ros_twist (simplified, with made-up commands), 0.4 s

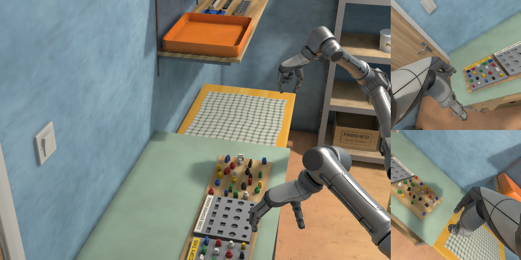R 425 -522 301, 0 0 -100, 100 -4 0, 20, tips 14 25 134, 17 75 135, 7 47 80, -11 43 71. L 552 235 278, 0 0 -100, -100 0 0, 104, tips 9 10 133, 25 -112 135, 6 -113 135, -11 -113 131. Base. Camera 751 1284 1164, 2 -86 -50, -100 -2 1

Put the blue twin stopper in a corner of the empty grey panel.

right_twist: {linear: {x: 0.004, y: -0.001, z: -0.002}, angular: {x: 0.00, y: 0.00, z: 0.00}}
right_gripper: {position: 0.014}
right_thumb: {thumb_x: 0.000, thumb_y: 0.006, thumb_z: -0.001}
right_index: {index_x: -0.002, index_y: -0.002, index_z: -0.001}
right_middle: {middle_x: -0.002, middle_y: 0.000, middle_z: 0.000}
right_ring: {ring_x: 0.000, ring_y: 0.000, ring_z: 0.001}
left_twist: {linear: {x: -0.005, y: 0.017, z: 0.000}, angular: {x: 0.00, y: 0.00, z: 0.00}}
left_gripper: {position: 0.104}
left_thumb: {thumb_x: 0.000, thumb_y: 0.000, thumb_z: 0.000}
left_index: {index_x: 0.000, index_y: 0.000, index_z: 0.000}
left_middle: {middle_x: 0.000, middle_y: 0.000, middle_z: 0.000}
left_ring: {ring_x: 0.000, ring_y: 0.000, ring_z: 0.000}
cmd_vel: {linear: {x: 0.000, y: 0.000}, angular: {z: 0.000}}
